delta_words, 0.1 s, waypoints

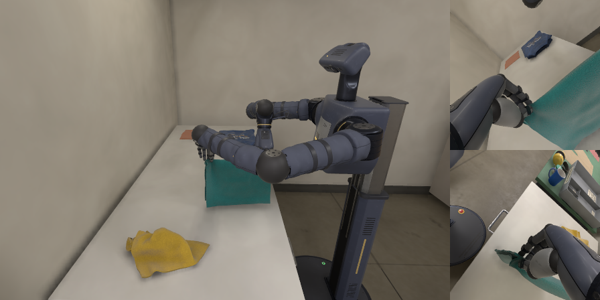R 180 449 995, 1 96 26, -3 26 -96, 1, tips 12 38 124, 20 54 125, 0 54 126, -13 48 122, -28 49 110. L -62 451 1002, 1 97 25, -4 25 -97, 0, tips 18 -44 122, 21 -58 127, 4 -54 125, -12 -48 122, -28 -50 109. Base. Camera 1487, 0 38 93, 100 0 0

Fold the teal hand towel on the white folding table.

R right 2 down 12 away 12 close 1t509542475i499477488m505485492r501500500l500500500 L left 1 down 11 away 13t503465477i498528486m500512494r500500500l500499500 B500500500
